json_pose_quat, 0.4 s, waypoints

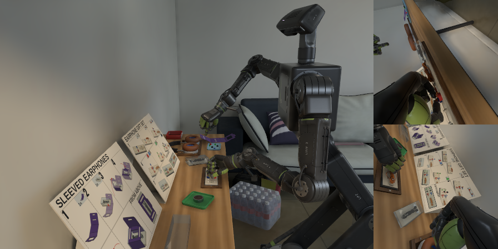R 443 -245 138, 34 -1 -94, 59 78 20, 0, tips 21 44 80, 17 47 124, 6 44 75, -10 41 66, -22 39 60. L 418 34 23, 83 33 -44, -34 94 6, 1, tips 18 -35 106, 18 -58 107, 7 -44 75, -10 -40 66, -22 -39 59. Base. Camera 311 1217 567, 15 -96 -25, -99 -15 -3
{"right": {"position": [0.443, -0.245, 0.138], "rotation": [0.165, 0.325, 0.930, 0.051], "gripper": 0.000, "thumb": [0.021, 0.044, 0.080], "index": [0.017, 0.047, 0.124], "middle": [0.006, 0.044, 0.075], "ring": [-0.010, 0.041, 0.066], "little": [-0.022, 0.039, 0.060]}, "left": {"position": [0.418, 0.034, 0.023], "rotation": [0.516, -0.133, 0.838, 0.116], "gripper": 0.001, "thumb": [0.018, -0.035, 0.106], "index": [0.018, -0.058, 0.107], "middle": [0.007, -0.044, 0.075], "ring": [-0.010, -0.040, 0.066], "little": [-0.022, -0.039, 0.059]}, "base": [0.000, 0.000, 0.000]}

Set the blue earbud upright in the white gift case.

{"right": {"position": [0.443, -0.244, 0.137], "index": [0.017, 0.049, 0.125], "middle": [0.006, 0.043, 0.075], "ring": [-0.010, 0.040, 0.066], "little": [-0.023, 0.039, 0.061]}, "left": {"position": [0.418, 0.034, 0.035], "rotation": [0.517, -0.133, 0.838, 0.115], "gripper": 0.004, "thumb": [0.018, -0.033, 0.106], "index": [0.018, -0.062, 0.108], "ring": [-0.010, -0.041, 0.065], "little": [-0.021, -0.039, 0.059]}}
